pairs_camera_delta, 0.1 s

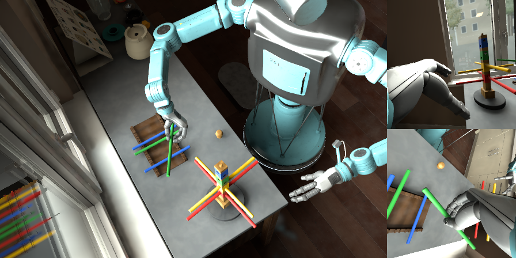R -83 35 1396, -29 78 55, 96 22 19, 7, tips 15 35 124, 25 56 125, 6 57 125. L 361 197 1232, -68 32 66, 53 -41 74, 96, tips 15 12 123, 21 -106 124, 4 -106 125. Base. Camera 2094, -11 -49 -86

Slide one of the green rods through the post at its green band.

R: position x=+8 y=+1 z=-32 rotation rx=-1.0 ry=-13.3 rz=-9.7 grip=-7 thumb thumb_x=+1 thumb_y=+13 thumb_z=-4 index index_x=-2 index_y=-6 index_z=-2 middle middle_x=+0 middle_y=-6 middle_z=-3 | L: position x=+0 y=+0 z=+0 thumb thumb_x=+0 thumb_y=+0 thumb_z=+0 index index_x=+0 index_y=+0 index_z=+0 middle middle_x=+0 middle_y=+0 middle_z=+0
